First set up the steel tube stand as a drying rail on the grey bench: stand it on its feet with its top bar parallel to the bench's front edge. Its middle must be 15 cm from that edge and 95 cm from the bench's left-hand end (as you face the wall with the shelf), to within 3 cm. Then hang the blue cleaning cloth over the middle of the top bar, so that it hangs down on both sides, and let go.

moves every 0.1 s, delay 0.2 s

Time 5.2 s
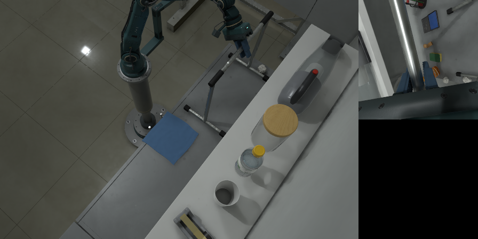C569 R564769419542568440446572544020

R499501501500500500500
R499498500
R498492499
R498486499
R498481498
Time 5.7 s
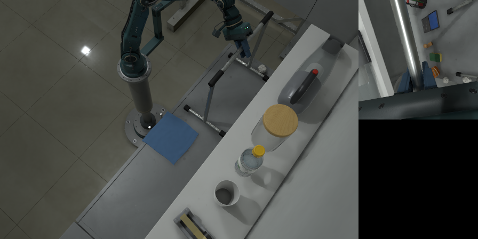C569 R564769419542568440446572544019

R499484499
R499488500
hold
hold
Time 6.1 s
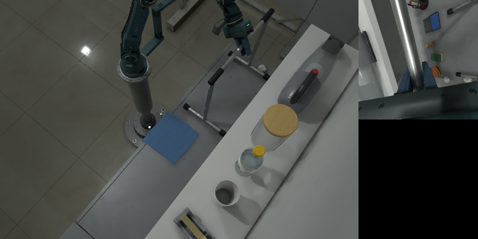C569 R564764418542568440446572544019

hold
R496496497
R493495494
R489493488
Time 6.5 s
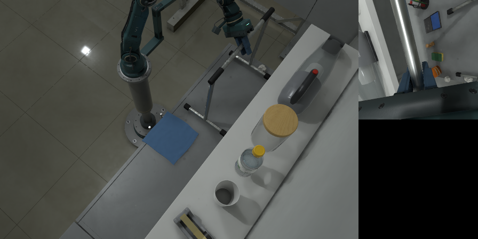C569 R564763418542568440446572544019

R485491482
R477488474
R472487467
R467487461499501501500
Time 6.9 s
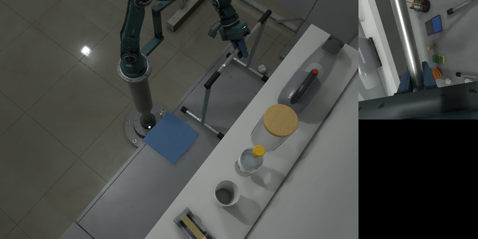C569 R559761412543568440446572544019

R464489458
R462492456
R462495456
R462496455
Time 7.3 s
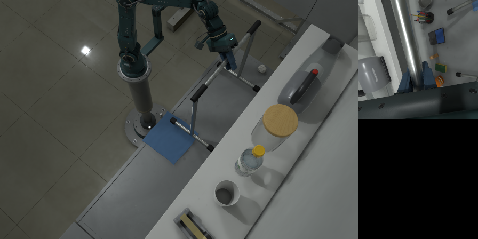C569 R545757395542568440446572543019

R462497456
R462497456
R462497456
R462497455
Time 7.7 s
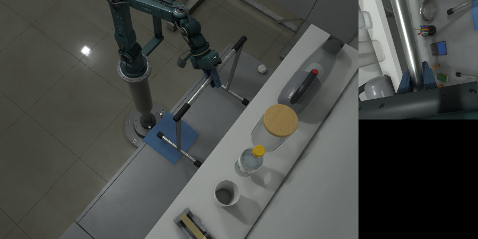C569 R530756377542568440446572543019

R462498456
R462498455500501500500
R462497456
R462497455
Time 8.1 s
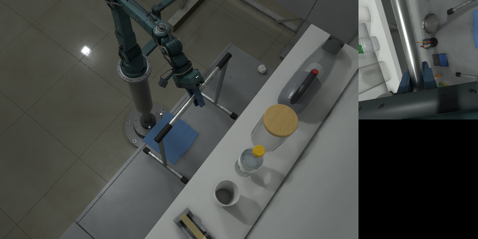C569 R514756358542568440446572543019

R462497456
R462498456
R463497456
R463497456
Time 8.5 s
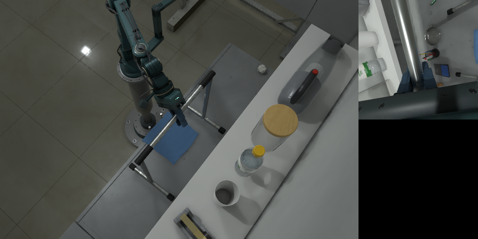C569 R499756340543568440446572543019

R462497455
R462498455
R462500455
R463502455
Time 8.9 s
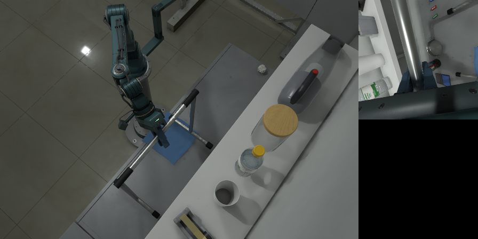C569 R483756321543568440446572543019

R463504456
R465505458
R467506461
R473505468
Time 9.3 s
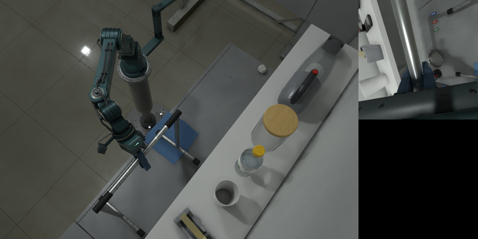C569 R468759303542568441446572544019

R478503474
R485503482
R489505488
R496507494
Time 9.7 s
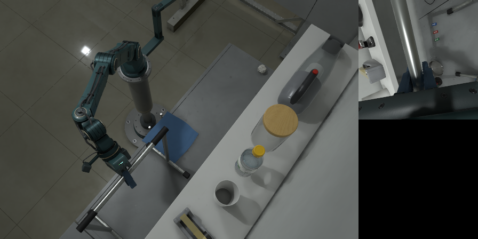C569 R457763290542568440446572544019

R498511499
R500511502
R500509502501499500536
R500504502
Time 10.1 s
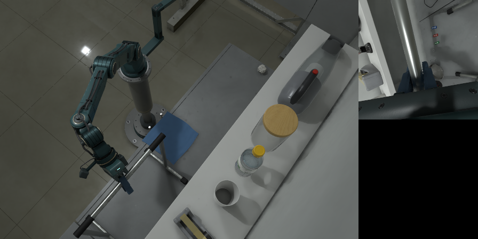C569 R455766287542567439446572543019

hold
hold
hold
R500503501
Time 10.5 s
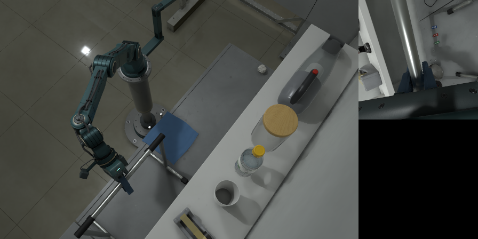C569 R455768287543567439446573542029

hold
hold
hold
R500498504
R500494510
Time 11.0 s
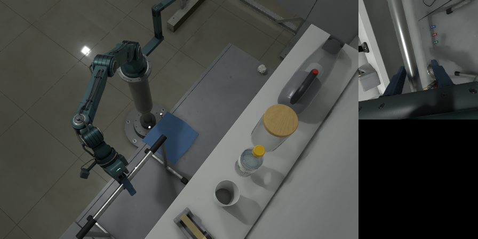C569 R455769287543568440446572543055

R500487521
R500483530
R502479540501501500500
R505480547503501499500
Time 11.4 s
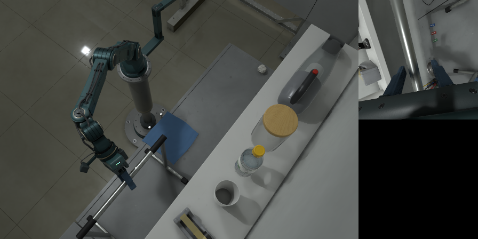C569 R456765293543568440446572543055

R510487551505502498500
R515498552508504497500
R521506553511506497500
R522510552513506497500
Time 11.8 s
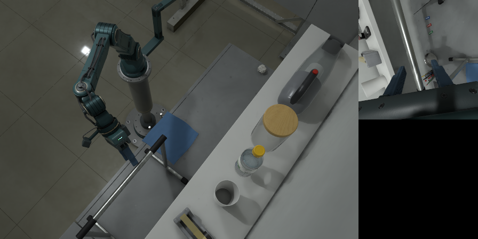C569 R458759313543570442449571548055

R523512553513507497500
R523513552513507497500
R523512552513507497500
R523513551513508497500
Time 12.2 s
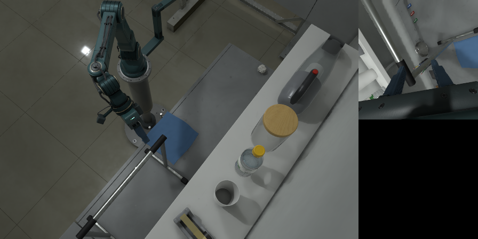C569 R468763335541577450457564564055

R522514551513509498500
R522517550514510498500
R522522547514511498500
R521527542514512499484
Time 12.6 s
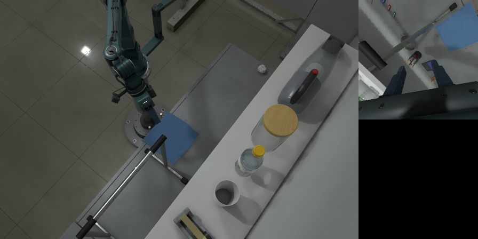C569 R477768356538583460468552579055

R518531534514513500500
R516534528513513500500
R515538522512514501500
R513541518511515502500
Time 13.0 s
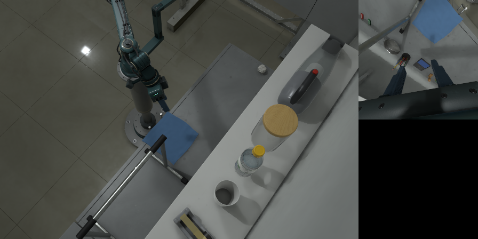C569 R485780372533590471485536592044

R511543512511515503500
R510545508510515503500
R508547505510516503500
R508548503509516503500
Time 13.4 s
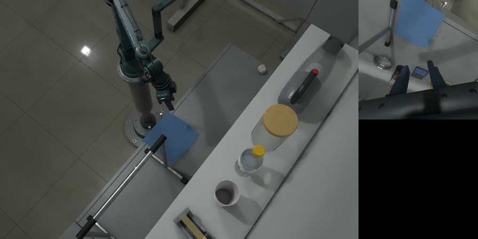C569 R491797378525594479505520598039

R508547502509516504500
R508548502508516505500
R507548502507516505500
R507548502507517505500
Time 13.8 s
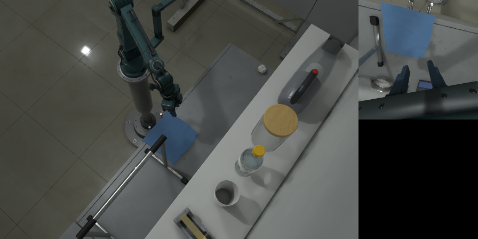C569 R494817380516598487527508596039

R508547502507517505500
R508548502507516505500
R506548502505514505500
R505548501504512504500
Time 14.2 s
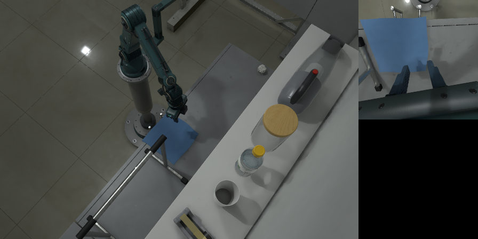C569 R497838381507600495549501587039

R504544501503508503500
R502537500501505502500
R501526500500502501500
R500517501
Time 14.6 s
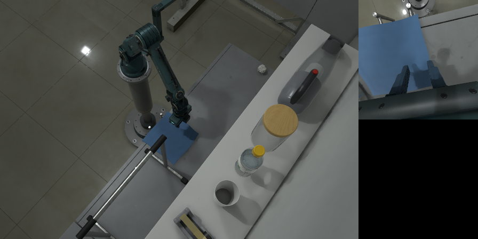C569 R499857381501600500562500579039

R500508501
R500503500
hold
hold
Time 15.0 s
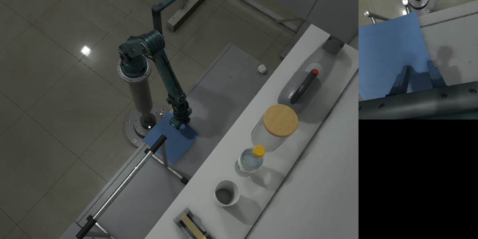C569 R499863381500600500562500578039

hold
R501501501
R501503502
R502504502
R501505501
R501506500
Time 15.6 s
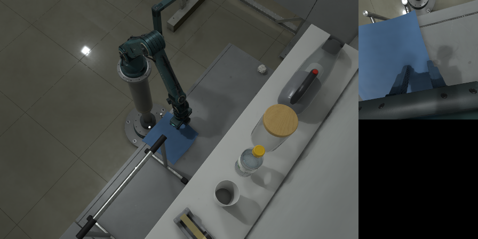C569 R500864381500600500562500578039

R500506500
R500506500
R500500500
hold
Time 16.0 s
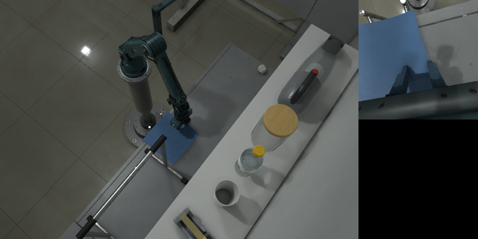C569 R500865382500600500562500578039

hold
hold
hold
hold
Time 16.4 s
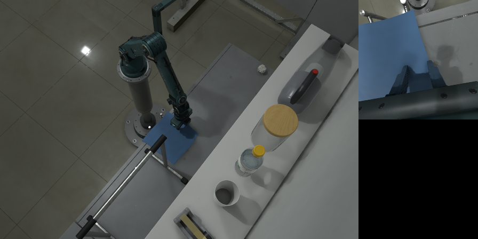C569 R500865382500600499562500578039

R500501500
R500502501500500500490
hold
R500502501500500500490
R501502502
R501502502501500500490
R501502502501500500490
R501502502500500500490
R501502502500500500491
